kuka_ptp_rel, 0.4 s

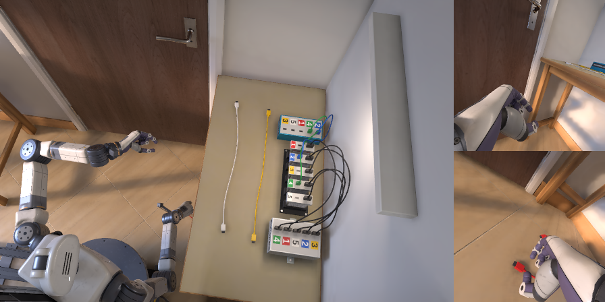R joints 15 7 -35 70 -15 -52 54, 546 -112 31, 0 0 -100, 98 -18 0, 16, tips 17 25 106, 17 69 108, 7 43 74, -10 40 66, -21 39 60. L joints 93 40 -68 113 49 -62 109, 597 21 695, 34 -74 -58, -94 -27 -21, 10, tips 15 -29 124, 15 -64 125, 7 -44 74, -10 -40 66, -21 -39 60. Torso joints 135. Base. Camera 205 -489 2000, 37 17 -91, 49 -87 4

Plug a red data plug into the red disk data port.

R: PTP_REL {A1 0.30, A2 -0.61, A3 0.10, A4 -2.06, A5 -0.87, A6 1.16, A7 1.01}
L: PTP_REL {A1 -0.23, A2 0.03, A3 -0.07, A4 0.02, A5 -0.21, A6 0.14, A7 0.04}
L: GRIP(10.7)
SET_torso({t1 1.1})
